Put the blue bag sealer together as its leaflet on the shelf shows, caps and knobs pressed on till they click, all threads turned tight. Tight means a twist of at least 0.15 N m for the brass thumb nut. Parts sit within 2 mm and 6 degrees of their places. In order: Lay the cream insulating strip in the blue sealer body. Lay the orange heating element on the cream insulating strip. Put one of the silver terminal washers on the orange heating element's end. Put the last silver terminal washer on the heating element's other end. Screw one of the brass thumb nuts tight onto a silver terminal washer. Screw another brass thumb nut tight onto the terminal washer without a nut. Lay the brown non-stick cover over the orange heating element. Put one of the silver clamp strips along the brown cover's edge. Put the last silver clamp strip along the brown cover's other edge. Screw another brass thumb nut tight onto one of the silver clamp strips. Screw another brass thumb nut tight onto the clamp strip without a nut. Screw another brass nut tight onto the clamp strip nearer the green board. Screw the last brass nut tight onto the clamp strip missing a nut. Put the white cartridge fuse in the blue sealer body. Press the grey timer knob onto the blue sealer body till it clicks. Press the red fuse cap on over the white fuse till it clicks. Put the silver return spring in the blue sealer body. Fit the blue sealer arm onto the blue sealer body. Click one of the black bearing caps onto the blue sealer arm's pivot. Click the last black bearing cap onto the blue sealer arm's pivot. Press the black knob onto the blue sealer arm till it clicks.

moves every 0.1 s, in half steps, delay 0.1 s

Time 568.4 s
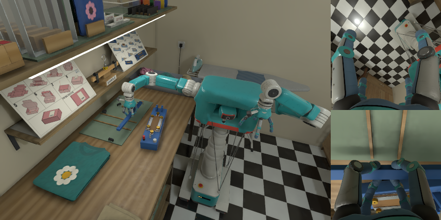C536 R449706523500600500588500547031t500477622i523500623m500521623r479500622e479669588 L618653433500600500405500531126t500573623i573500623m500427623r427500623e684632433

R593468481500492500500e505476507
R601488478501490498500
R604494477499488497500i463501475r534501476
R603496479498488499500i463501475r534501476
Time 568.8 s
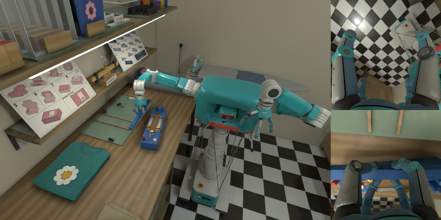C536 R466701520500600501586499552031t500477622i523500623m500521623r479500622e480663589 L618653433500600500405500531126t500573623i573500623m500427623r427500623e684632433

R593496481498490499500i463501475m499464474r534501476
R578496484499492497500i463501475m499464474r534502476
R557498488501494498500i463502475m499464474r534502476
R536496493500496500500i463502475m499464474r534502476
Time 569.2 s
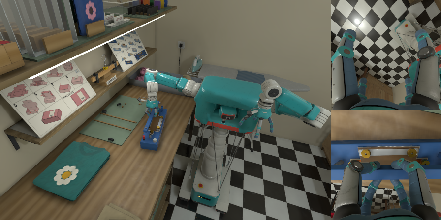C536 R488701516500600501581499559031t500477622i523500623m500521623r479500622e479662587 L618653433500600500405500531126t500573623i573500623m500427623r427500623e684632433

R518496496i463502475m499464474r534502476
Ri463502475m499464474r534502476
Ri463502475m499464474r534502476
Ri463502475m499464474r534502477
